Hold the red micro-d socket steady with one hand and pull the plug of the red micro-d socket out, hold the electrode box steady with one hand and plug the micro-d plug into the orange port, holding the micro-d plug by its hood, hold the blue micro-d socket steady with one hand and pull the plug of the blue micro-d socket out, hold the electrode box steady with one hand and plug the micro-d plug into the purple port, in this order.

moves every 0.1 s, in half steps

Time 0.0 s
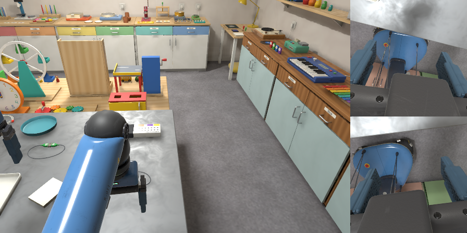C533 R464629340500600500599500514094e454588263 L387608359500600500599500514094e362573287

hold
B500499500
B500497501
B500493503
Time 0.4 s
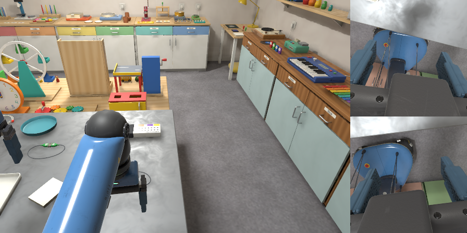C533 R464629341500600500599500514094e455588263 L387608359500600500599500514094e363573287

B499489505
B499486506
B499483507
B499479508
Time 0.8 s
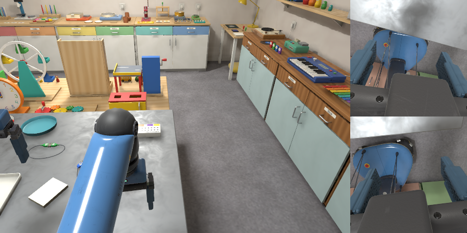C533 R469629342500600500599500516094e460588265 L391608359500600500599500516094e368573287

B499476509
B499473511
B499471512
B499468513
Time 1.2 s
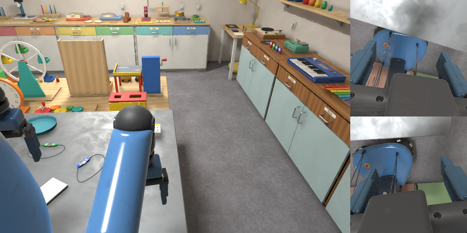C533 R477629346500600500598500519094e470588268 L399608360500600500598500519094e377573287

B499464514
B498461516
B498459517
B498457517
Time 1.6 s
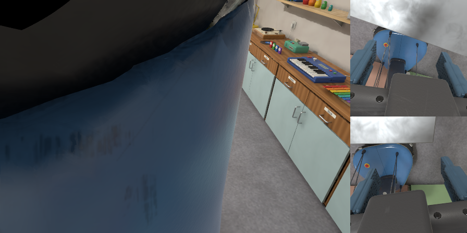C533 R488629351500600500597500524094e485588273 L410608361500600500597500524094e391573287

B499455518
B499453519
B498451520
B498448521
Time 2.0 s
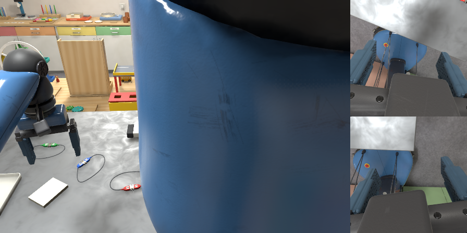C533 R502629359500600500595500530094e503588280 L423608364500600500595500530094e409573289

B498447521
B498446521
B498445522
B499444523
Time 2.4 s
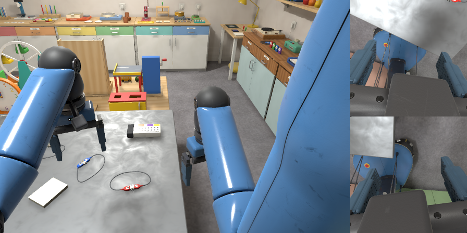C533 R517629368500600500593500536094e523588289 L438608368500600500593500536094e428573292

B499443523
B498443523
B498442523
B498442524
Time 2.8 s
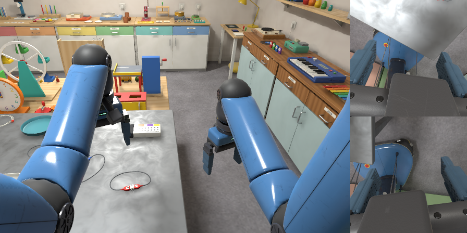C533 R532629379500600500590500543094e544588301 L453608374500600500590500543094e449573297

B498442524
R500500500 B498443523
B498443523
B498444523
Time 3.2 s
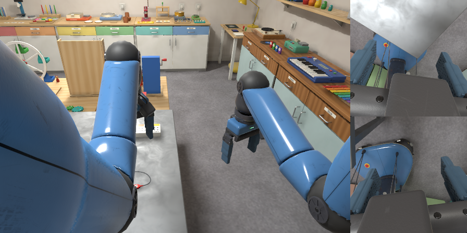C533 R546629391500600500587500549094e564588314 L468608380500600500587500549094e469573303

B498444522
B499446522
B499447522
B498448521
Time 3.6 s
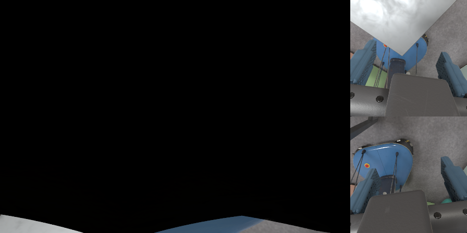C533 R559629404500600500583500555094e581588328 L481608387500600500583500555094e488573310

B498449520
B498452519
B498454519
B498456518
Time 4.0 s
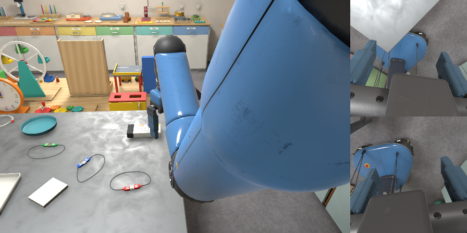C533 R569629415500600500580500560094e596588341 L493608394500600500580500560094e504573318

B499458517
B499460516
B499463515
B498466514
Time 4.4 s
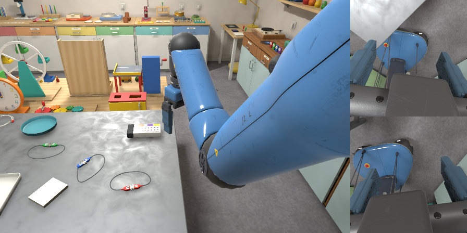C533 R577629425500600500577500564094e608588353 L502608400500600500577500564094e517573325

B498469512
B499472511
B499475510
B499478509
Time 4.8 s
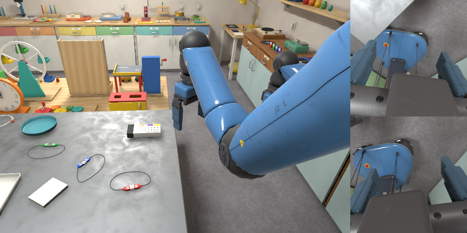C533 R582629432500600500575500566094e616588361 L508608404500600500575500566094e527573330

B499481508
B500485506
B500488504
B499491503
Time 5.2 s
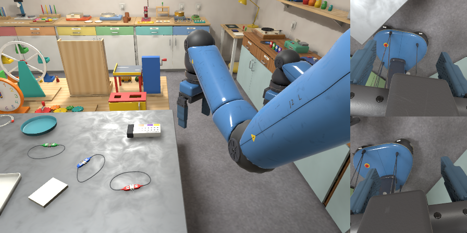C533 R585629436500600500574500568094e621588366 L511608407500600500574500568094e531573334

B499495503
hold
hold
hold
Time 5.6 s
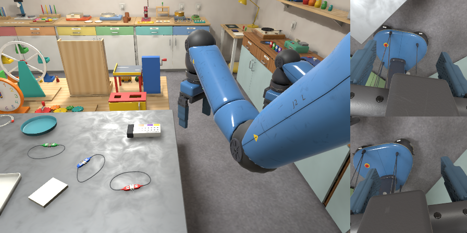C533 R585629436500600500573500568094e621588367 L511608407500600500573500568094e532573334

hold
hold
hold
hold
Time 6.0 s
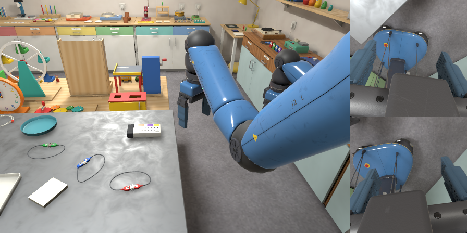C533 R585629436500600500573500568094e621588367 L511608407500600500573500568094e532573334

hold
hold
hold
B502498501
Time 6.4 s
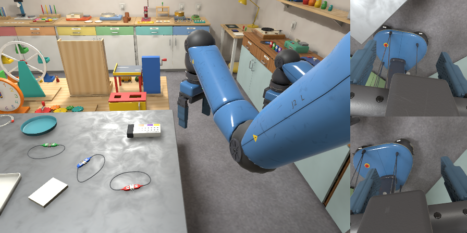C533 R585629436500600500573500568094e621588367 L511608407500600500573500568094e532573334

B504495503
B507492505
B510488507
B514485509
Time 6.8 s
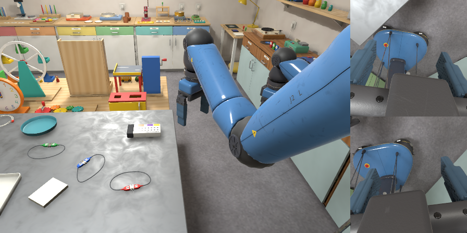C533 R583628441500600500572500569094e621588372 L510608411500600500572500569094e533573337

B516482511
B519479513
B521476514
B524474516
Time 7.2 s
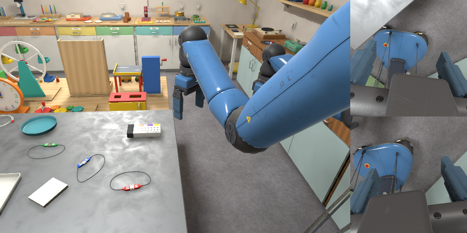C533 R579629453500600500569500572094e620588385 L507608420500600500569500572094e532573347

B526472518
B528469519
B530467520
B532465522
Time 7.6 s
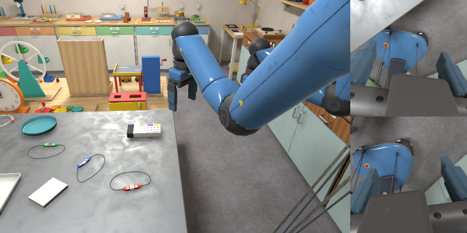C533 R571629471500600500565500576094e616588404 L502608433500600500565500576094e532573361

B533464523
B535462524
B536460524
B537459525
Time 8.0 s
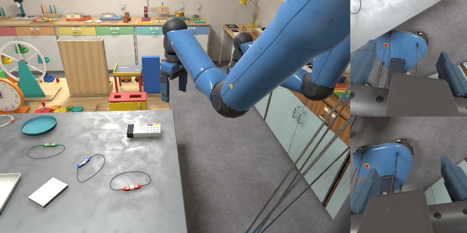C533 R561629491500600500559500581094e611588428 L494608449500600500559500581094e530573379

B537459525
B538459526
B538459526
B538459526
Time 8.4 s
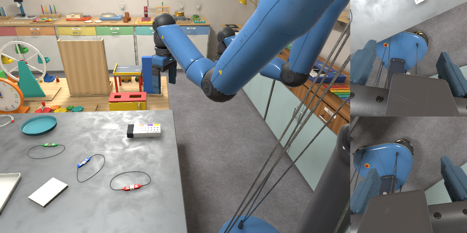C533 R548629513500600500552500585094e603588453 L485608465500600500552500585094e526573398

B538459525
B538459525
B537460525
B536461524
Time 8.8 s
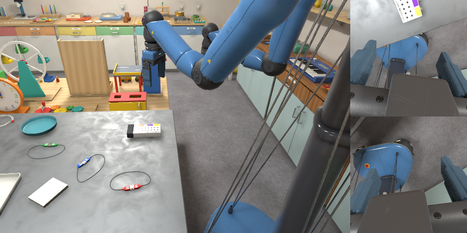C533 R534629533500600500545500589094e593588478 L474608480500600500545500589094e520573417

B534462523
B533463523
B531465522
B530468520
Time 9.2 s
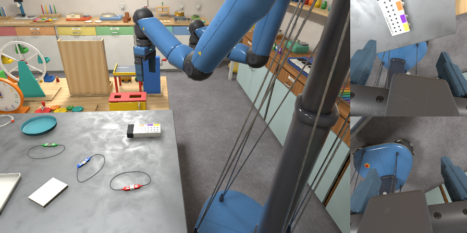C533 R520629549500600500539500592094e583588499 L465608493500600500539500592094e515573433

B527470518
B525472517
B523474516
B521477514
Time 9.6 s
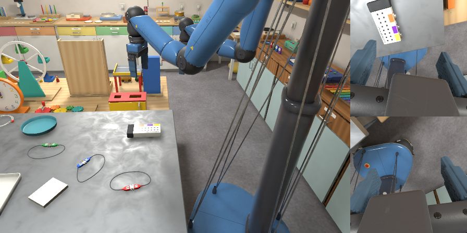C533 R509629561500600500534500594094e574588515 L456608502500600500534500594094e509573445

B518480512
B515483511
B512486509
B510489506
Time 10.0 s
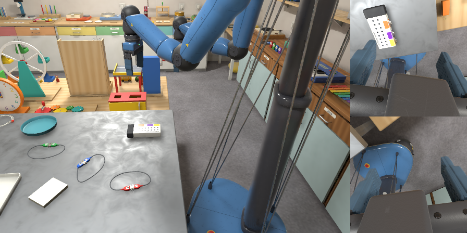C533 R502629568500600500531500595094e568588524 L451608507500600500532500595094e506573452

B507493504
B504496503
hold
hold
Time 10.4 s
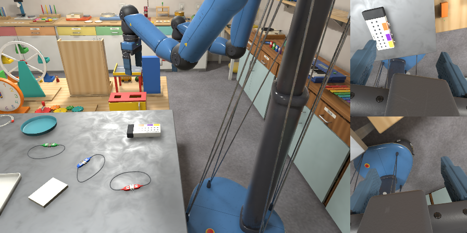C533 R500629569500600500531500595094e566588527 L450608508500600500531500595094e504573454

hold
hold
hold
hold
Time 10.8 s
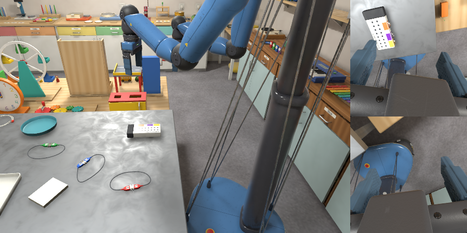C533 R501629569500600500531500595094e566588527 L450608508500600500531500595094e505573454

R490508482491492504460 L485512474499496498460
R480516458481482506460 L472526442497492497460
R473522440473476509460 L463538416497490497460
R469522426467472514500 L460544400498488496500
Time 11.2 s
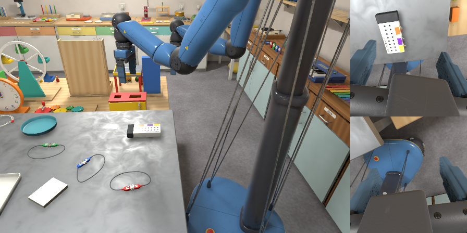C533 R496633559495599484516517597083e565588527 L444615494502600498525501597089e504575449

R469518422464470517460 L463548390498486494500
R471512421462472518460 L469548389496486495460
R474506422461474521472 L477548388496486495467
R475502424461476521500 L485548387495486493500
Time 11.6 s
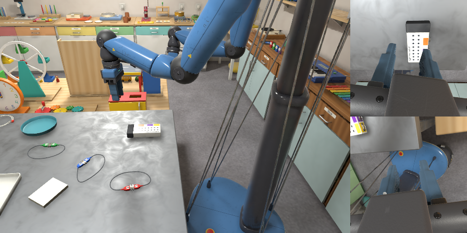C533 R489635542488589455492544589034e565588527 L437625469507600497514502599034e504578438

R477494425460478523500 L493548386497486493500
R477488425460478523500 L502548384498484494500
R480482426461482525500 L510548385498484494500
R480476430459484526500 L518548386500486494500
